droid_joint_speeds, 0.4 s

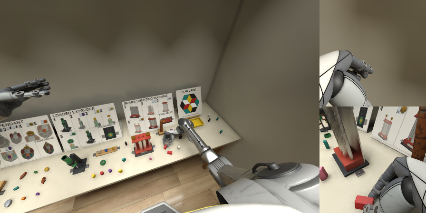R joints 14 19 -6 80 67 -82 -20, 518 -201 16, -47 44 -76, 76 64 -10, 2, tips 16 38 134, 17 64 135, 7 47 79, -11 44 70. L joints 10 66 -3 134 37 -32 133, 598 289 586, 44 -90 -1, -89 -44 12, 104, tips 9 10 133, 25 -112 135, 7 -113 135, -11 -113 131. Torso joints 915. Base. Camera 134 -24 800, 71 -23 -67, -30 -95 0

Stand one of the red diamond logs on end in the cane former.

[-0.02, 0.00, 0.04, 0.13, -0.01, -0.08, 0.06, 1.00, -0.002, -0.002, 0.000, 0.000, 0.002, 0.000, 0.000, 0.001, -0.009, 0.000, 0.000, -0.006, 0.00, 0.00, 0.00, 0.00, 0.00, 0.00, 0.00, 0.00, 0.000, 0.000, 0.000, 0.000, 0.000, 0.000, 0.000, 0.000, 0.000, 0.000, 0.000, 0.000, -0.002, 0.000, 0.000, 0.000]
